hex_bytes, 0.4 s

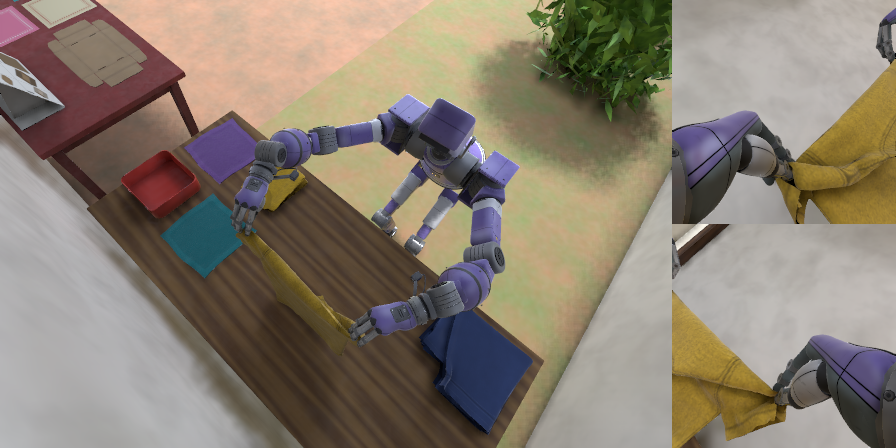R -191 835 391, -28 70 -66, -15 -71 -69, 0, tips 14 42 125, 22 52 126, 1 51 125, -12 47 121. L 98 836 130, -64 70 -32, 69 70 16, 0, tips 14 -43 125, 23 -54 127, 4 -53 126, -13 -47 122. Base. Camera 1196, 5 89 44, 100 -6 0

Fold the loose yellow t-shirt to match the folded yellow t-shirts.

7778918897F47DB804FFF8008008008008008008008008008008008007D9811944800800800FFF800800800800800800800800800800800800800800800
